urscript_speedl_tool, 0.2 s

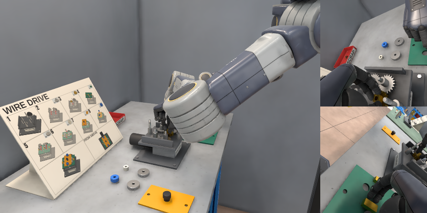R 185 463 1004, -1 100 -3, -36 -3 -93, 22, tips 15 29 124, 23 66 125, 6 65 125, -10 40 66, -22 39 59. L 32 380 839, -3 100 2, 36 3 -93, 8, tips 14 -36 123, 24 -59 125, 6 -58 124, -10 -42 56, -22 -42 51. Base. Camera 486, 0 33 94, 100 0 0

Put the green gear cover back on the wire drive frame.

speedl(in_tool([0.000, 0.000, 0.000, 0.00, 0.00, 0.00]), a=5) # right
rq_move(198) # right
set_thumb([0.000, 0.000, 0.000]) # right
set_index([0.000, 0.000, 0.000]) # right
set_middle([0.000, 0.000, 0.000]) # right
set_ring([0.000, 0.000, 0.000]) # right
set_little([0.000, 0.000, 0.000]) # right
speedl(in_tool([0.001, 0.000, 0.012, 0.00, 0.00, 0.00]), a=5) # left
rq_move(255) # left
set_thumb([0.000, 0.000, 0.000]) # left
set_index([0.000, 0.007, -0.001]) # left
set_middle([0.000, 0.000, 0.000]) # left
set_ring([0.001, -0.006, 0.000]) # left
set_little([0.000, 0.000, 0.000]) # left
set_base([0.000, 0.000, 0.00])
